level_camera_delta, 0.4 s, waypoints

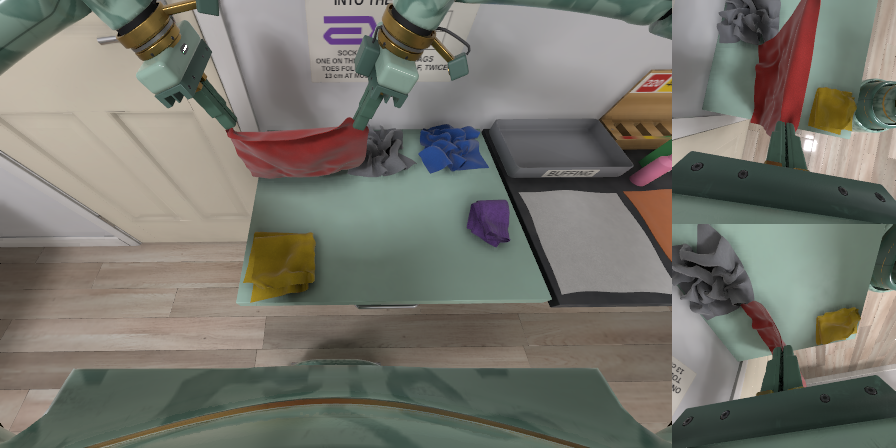R 42 288 368, -33 94 0, 1 1 -100, 2. L -183 285 366, 36 93 1, 1 1 -100, 1. Base. Head 0 60. Camera 1271, 0 87 50, 100 0 0

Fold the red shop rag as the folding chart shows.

R514435478499500500499 L513436476499500500499 B500500500 E500500
